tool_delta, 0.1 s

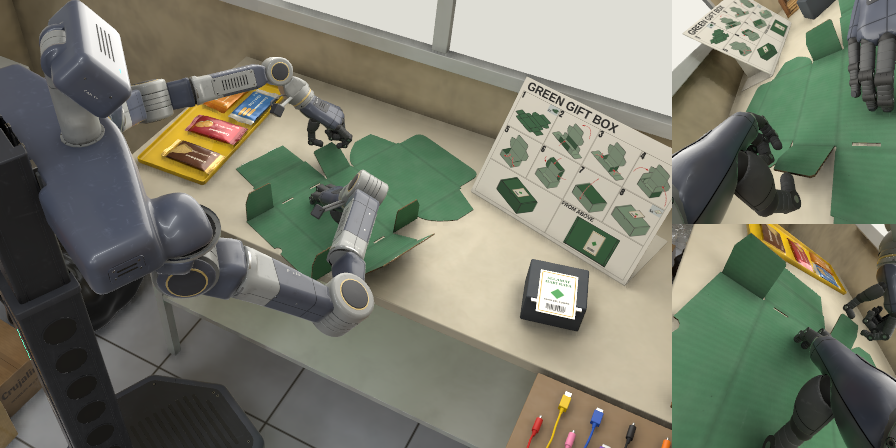R 10 1267 1260, -1 100 3, -49 -3 87, 96, tips 15 -37 105, 22 130 107, 3 130 108, -13 131 104, -30 124 84. L 6 1217 1485, 12 99 -3, -96 12 25, 20, tips 16 -22 105, 17 -71 107, 6 -43 74, -9 -40 67, -22 -39 60. Base. Camera 1263, 1 71 71, 100 -2 0

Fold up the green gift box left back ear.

R501497513504502500500t500507505i500500500m500485507r500500500l500501499 L514481491500501500495t506495500i501500500m500500500r500500500l500500499 B500500500
